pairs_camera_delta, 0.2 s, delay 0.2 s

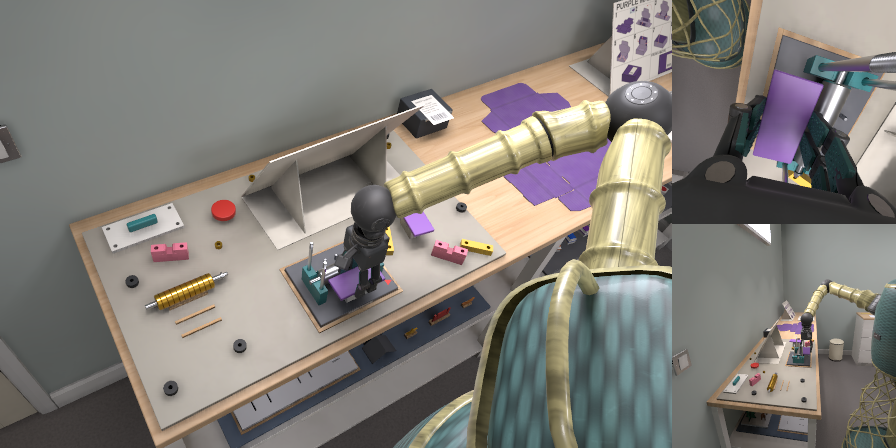R 47 115 1194, -10 62 78, -51 -70 50, 55. Base. Camera 1097, 10 -62 -78

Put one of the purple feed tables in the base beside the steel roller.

position x=+0 y=+2 z=+3 grip=-11 | base forward=+0 left=+0 turn_left=+0.0
